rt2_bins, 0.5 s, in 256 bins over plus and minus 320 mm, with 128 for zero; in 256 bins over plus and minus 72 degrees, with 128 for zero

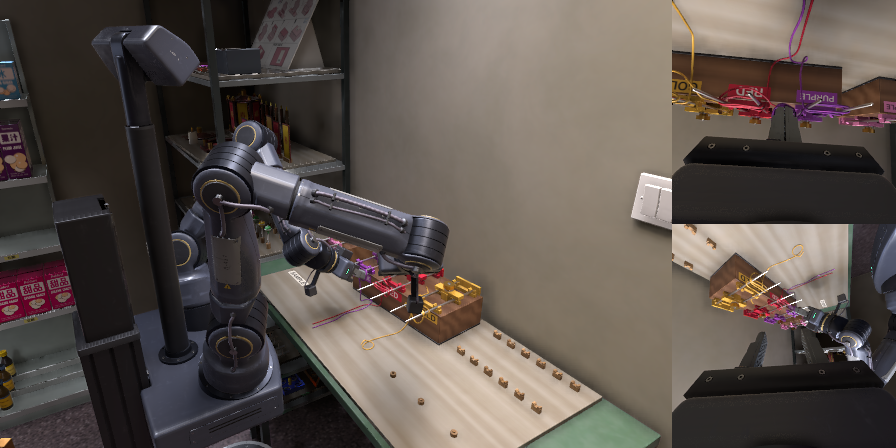R 369 -318 1081, 37 70 -62, -89 46 -1, 50. L 458 -45 923, 82 6 -57, -7 100 0, 0. Base. Camera -165 -977 1522, 47 80 -37, 86 -51 -2

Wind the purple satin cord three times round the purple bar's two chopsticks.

0 128 128 128 128 128 128 140 125 166 134 128 128 128 255 128 128 128
